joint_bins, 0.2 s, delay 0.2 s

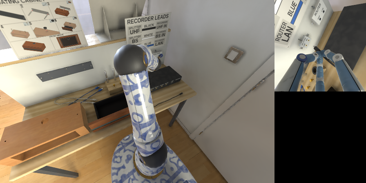R joints -1 27 -50 113 -71 -24 -114, 548 -365 1024, 67 -42 -61, -62 12 -78, 0, tips 0 -4 144, 6 3 147, -7 3 146. Torso joints 500. Base. Camera 5 107 1523, 55 -37 -75, -55 -83 0

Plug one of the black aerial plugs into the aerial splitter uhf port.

139 158 131 88 107 102 163 76 128 128 128 128 128 128 128 128 128 128 128 128 128
